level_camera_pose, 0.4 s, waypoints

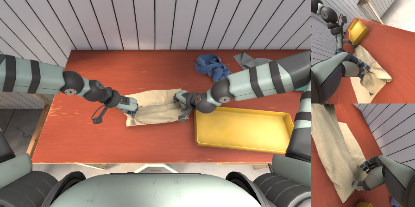R 109 609 310, 0 100 0, -46 0 89, 43, tips 12 12 104, 18 67 106, 4 67 105, -11 67 102. L -101 580 255, 0 100 0, -100 0 -8, 0, tips 13 -41 104, 20 -46 107, 3 -40 106, -11 -38 102. Base. Head 0 62. Camera 1515, 0 88 47, 100 0 0
R527652328500600500454500589043t500500500i500500500m500500500r500500500 L475645314500600500400500492000t500500500i500500500m500500500r500500500 B500500500 E500500

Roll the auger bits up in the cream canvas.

R527655327499600499473500596044i501500500m499499499 Lt506463474i495529484m502514491r500501500 E501499
